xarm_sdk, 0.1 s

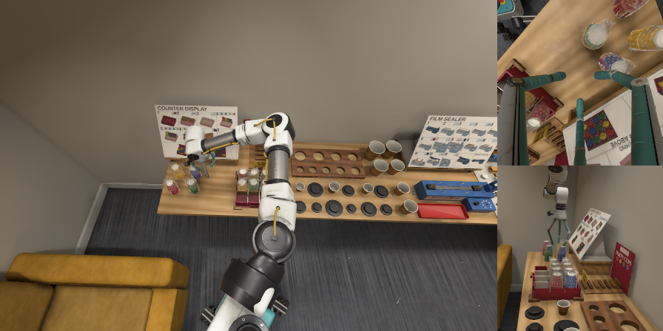R 507 -460 140, 0 0 -100, 76 -64 0, 62, tips 0 -37 199, 32 18 199, -32 19 199. Base. Head -59 60. Camera 9 -70 1211, 26 -43 -87, -86 -52 0
arm.set_servo_cartesian([507.3, -459.7, 140.5, -179.9, 0.1, 49.9])
arm.set_gripper_position(299)
arm.move_thumb(0.0, -37.2, 198.8)
arm.move_index(32.2, 18.4, 199.3)
arm.move_middle(-32.3, 18.7, 199.2)
base.move(0.0, 0.0, 0.0)
head.move(-59.0, 59.5)

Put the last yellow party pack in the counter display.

arm.set_servo_cartesian([570.1, -440.3, 139.8, -180.3, -0.1, 49.9])
arm.set_gripper_position(301)
arm.move_thumb(0.0, -37.4, 198.9)
arm.move_index(31.9, 18.8, 199.3)
arm.move_middle(-31.7, 18.4, 199.3)
